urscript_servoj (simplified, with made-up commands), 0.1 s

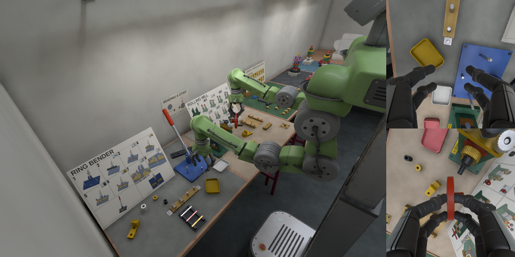R joints -6 20 63 24 62 -148 35, 585 -140 160, -10 2 -99, 85 51 -8, 7, tips 19 -11 146, 18 12 146, -18 11 146, -18 -11 146. L joints 14 -18 80 49 124 142 -63, 480 301 110, 0 0 -100, 99 13 0, 54, tips 19 34 147, 18 -35 146, -18 -34 146, -18 34 147. Torso joints 735. Base. Camera -21 799 841, 61 -55 -58, -71 -71 -7
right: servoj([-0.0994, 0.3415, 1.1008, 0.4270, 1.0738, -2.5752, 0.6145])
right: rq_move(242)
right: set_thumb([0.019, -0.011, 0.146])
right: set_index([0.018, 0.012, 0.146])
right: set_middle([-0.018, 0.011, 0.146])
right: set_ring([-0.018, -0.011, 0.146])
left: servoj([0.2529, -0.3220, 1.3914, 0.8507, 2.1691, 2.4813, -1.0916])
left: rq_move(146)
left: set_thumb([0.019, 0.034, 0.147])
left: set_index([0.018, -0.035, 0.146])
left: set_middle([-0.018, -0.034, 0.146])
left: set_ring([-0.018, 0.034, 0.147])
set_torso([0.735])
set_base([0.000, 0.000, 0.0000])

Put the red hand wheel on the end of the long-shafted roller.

right: servoj([-0.0992, 0.3665, 1.0735, 0.4110, 1.0807, -2.5804, 0.4613])
right: rq_move(255)
right: set_thumb([0.019, 0.013, 0.133])
right: set_index([0.018, -0.022, 0.124])
right: set_middle([-0.018, -0.022, 0.124])
right: set_ring([-0.018, 0.023, 0.125])
left: servoj([0.2530, -0.3212, 1.3765, 0.8585, 2.1787, 2.4689, -1.0823])
left: set_index([0.018, -0.036, 0.146])
left: set_ring([-0.018, 0.035, 0.147])
set_torso([0.739])
set_base([0.000, 0.000, 0.0002])
